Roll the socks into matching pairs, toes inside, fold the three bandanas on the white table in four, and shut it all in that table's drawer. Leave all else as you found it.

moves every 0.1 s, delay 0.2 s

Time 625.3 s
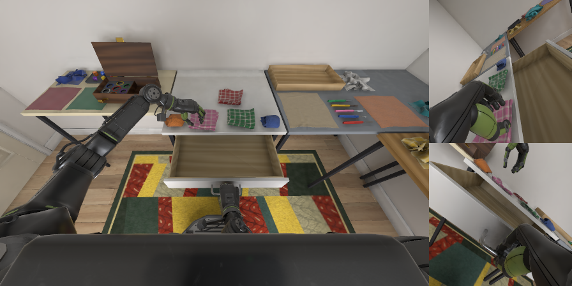C555 R512662298499595531497469595000t514538624i521549625m505548623r488551621l471552610e573621211 L481621366520598506406521474029t515475624i521431625m504431625r487432622l473429610e410589296 E500555

Rt500496500i500505501m500505500r500504500l500503500
Rt501489500i500514501m500511501r500513500l500516500
Rt501486500i500517500m500518502r500511500l500516500
R501500499t501491500i500512499m500510501r500509500l501511499
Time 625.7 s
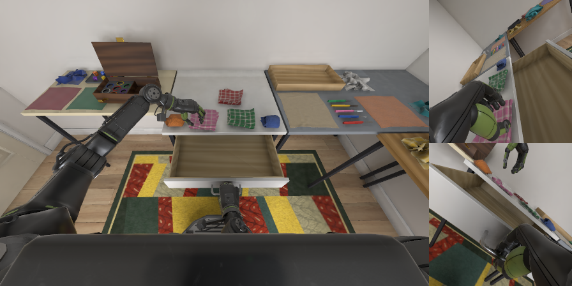C555 R512662299498595531497469595004t514534624i521553626m505552623r488554621l472555610e574621211 L481621367521598506406521474029t515475624i521431625m504431625r487432622l473429610e411589296 E500555

R501498500t501499500m499512501r499506500l501504499
R501495499i500501500m499508501
R501492497
R501487495m499506501
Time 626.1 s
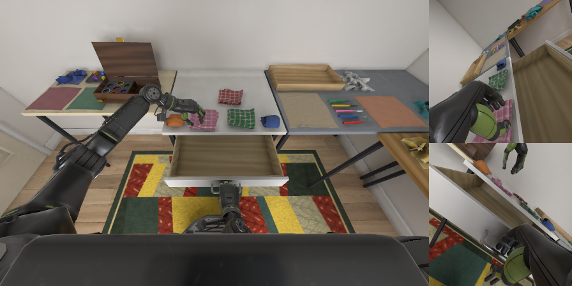C555 R512661298498595531497469595027t515525624i521567625m504565624r488566621l472569609e573621211 L481621367520598506406521474029t515475624i521431625m504431625r487432622l473429610e411589296 E500555

R501485494m500500501
R501490496m500497500
Rm501496500
hold
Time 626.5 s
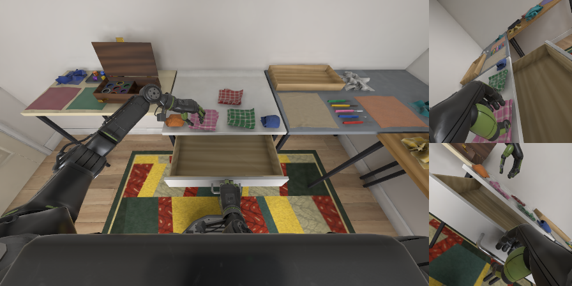C555 R512655296498595531497469595029t515526624i521567625m504571626r487568621l472570609e574621209 L481621367521598506406521474029t515475624i521431625m504431625r487432622l473429610e411589296 E500555

Rm500498500
R500499500t500495500i500505500m500504500r500505500l500505500
R500492500498499500500
R500484501497498500500
R501479502497498499500e499504509
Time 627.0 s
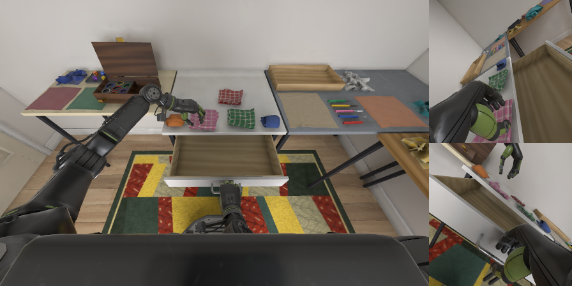C555 R512654296498595531497469595028t515525624i521568626m504568625r487569621l472570609e573620209 L481621367521598506406521474029t515475624i521431625m504431625r487432622l473429610e411589296 E500555

R501479503497498499500e501506515
R501481505496497499500e500507517
R502483507496496500500e497507517
R503485511496494500500e499507521
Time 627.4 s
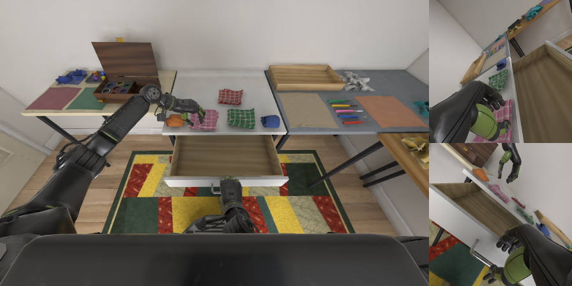C555 R512646297498596526494473596036t515521624i521572626m504572625r487573621l472574609e573622212 L481621367521598506406521474029t515475624i521431625m504431625r487432622l473429610e411589296 E500555

R503487516496492499500e502507529
R505487524496490499500e504507538
R507488530496489499500e506506544
R509488534496488499500
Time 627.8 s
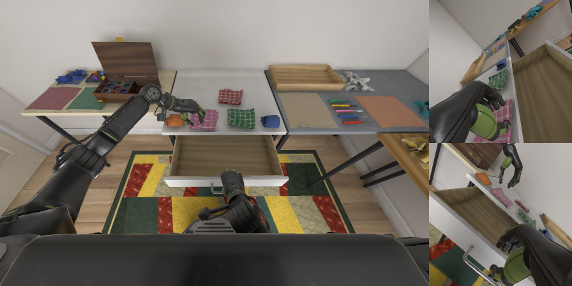C555 R513639302497598520485480597036t515521624i521572626m504572625r487573621l472574609e573625222 L481621367521598506406521474029t515475624i521431625m504431625r487432622l473429610e411589296 E500555

R510487536496487499500
R511487535496486499500
R512486533496485499500
R516485531496484499500e525484548
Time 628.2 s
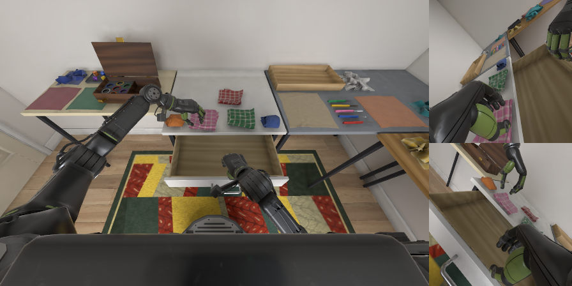C555 R516634316496599514468486594036t515521624i521572626m504572625r487573621l472574609e577626242 L481621366520598506406521473029t515475624i521431625m504431625r487432622l473429610e410589296 E500555

R519485530497484499500e528480544
R521485529498484499500
R522486527498484499500
R522487527498484499500
